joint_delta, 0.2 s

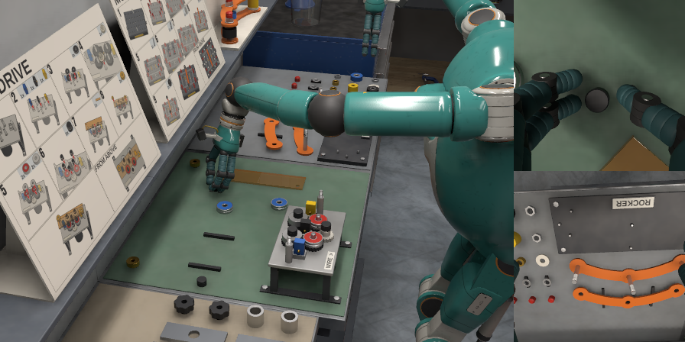R joints 81 92 -38 126 -64 105 150, 321 -296 253, 0 0 -100, -1 100 0, 126, tips 0 -75 146, 12 74 147, -12 74 147. L joints 93 26 -82 50 -110 83 -7, 647 145 20, 22 31 -92, 61 -78 -12, 27, tips 0 23 145, 12 -21 147, -12 -22 147. Torso joints 474. Base. Camera 215 1522 919, 20 -83 -52, -97 -23 0

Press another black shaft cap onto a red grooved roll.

R501500501500501501501500 L500500499499501501499485t500494500i500505500m500506500
